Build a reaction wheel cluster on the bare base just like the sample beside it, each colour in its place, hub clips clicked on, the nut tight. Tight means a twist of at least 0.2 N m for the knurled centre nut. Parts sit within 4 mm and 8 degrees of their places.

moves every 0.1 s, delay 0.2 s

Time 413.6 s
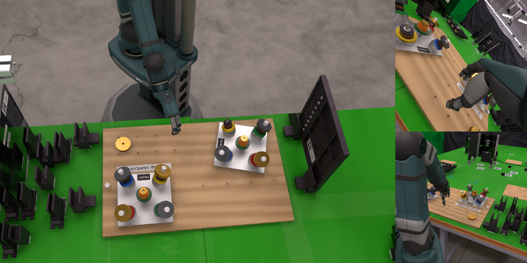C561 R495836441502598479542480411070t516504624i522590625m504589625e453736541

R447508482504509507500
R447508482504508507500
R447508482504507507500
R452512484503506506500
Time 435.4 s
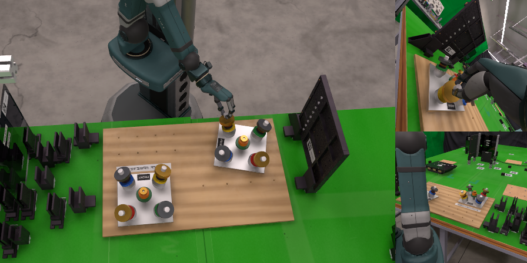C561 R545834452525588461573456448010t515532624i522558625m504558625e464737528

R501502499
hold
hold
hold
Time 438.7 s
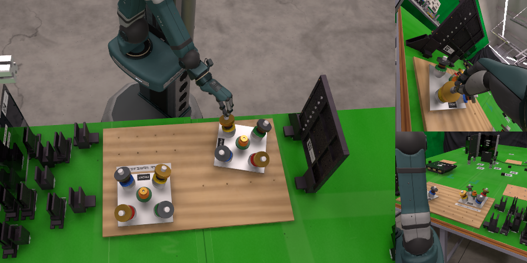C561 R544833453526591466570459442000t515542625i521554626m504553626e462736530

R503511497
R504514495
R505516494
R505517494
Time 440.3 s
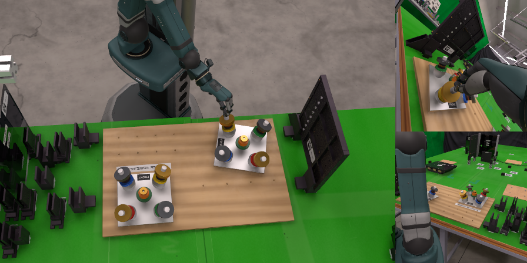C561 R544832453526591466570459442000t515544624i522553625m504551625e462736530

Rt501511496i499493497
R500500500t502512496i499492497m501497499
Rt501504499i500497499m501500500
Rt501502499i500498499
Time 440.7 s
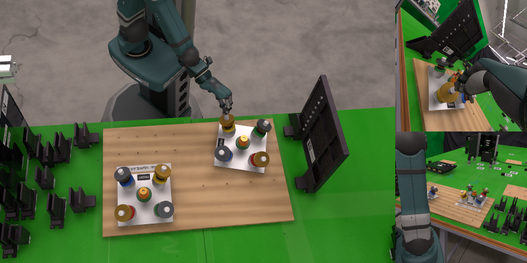C561 R544830454526591466570459442000t515545624i521553625m504550625e460736532

hold
R499498500t500502499i500499500
R497488503t500494500i500506501m499508501
R494477507502500502500t500477501i501515501m499519501
R495467507507501505500t500469501i500526501m500532502
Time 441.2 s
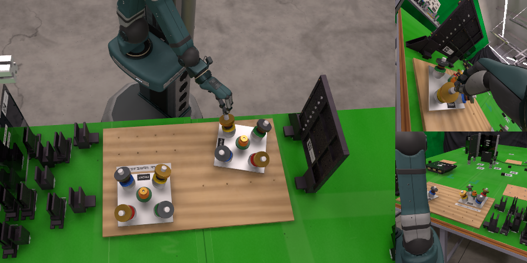C561 R544830454526591466570459442000t515543624i522554625m505551625e460736532

R497463504512502509500t500471500i500526500m500522500
R499466501514502511500t500483499i499517499m500515499
R500471499514503511500m500506498
R501477498513503511500m500504499
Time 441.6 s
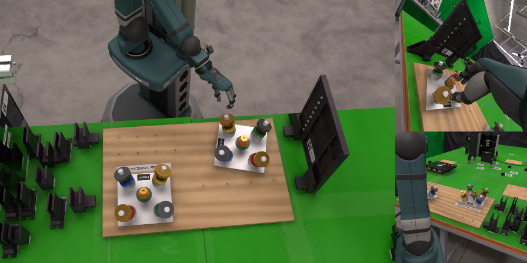C561 R542817457519595475572470438046t515517625i522577627m504578627e452735539

R501481498512503509500
R501486499509502507500
R500491500505501505500
R500495500
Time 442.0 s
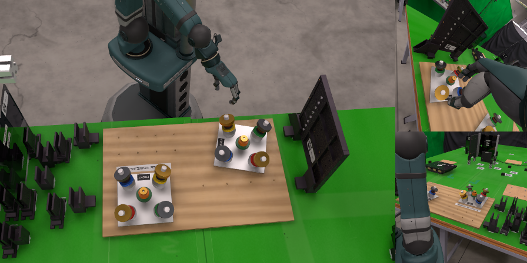C561 R541807457504600495572493431060t515509624i521584626m504584625e454735537

R500498500501500501500
hold
hold
hold
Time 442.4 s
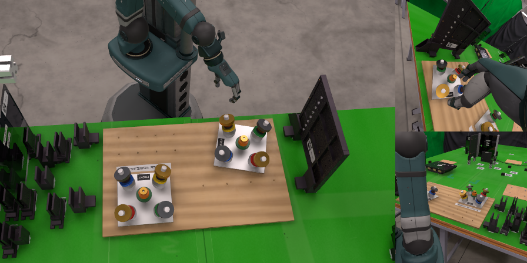C561 R541804457500600500572500430060t515509624i521584626m504584625e456736536

hold
hold
hold
hold
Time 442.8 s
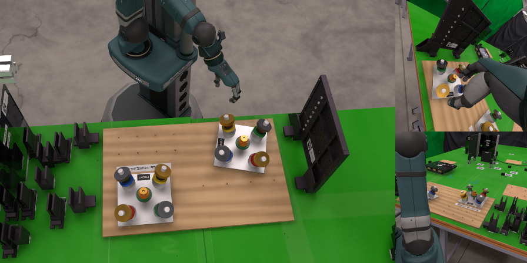C561 R541804457499600500572500430060t515509624i521584626m504584625e456736536

hold
hold
hold
hold
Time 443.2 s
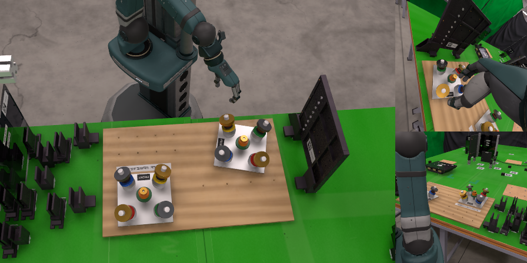C561 R541804457500600500572500430060t515509624i521584626m504584625e456736536

done
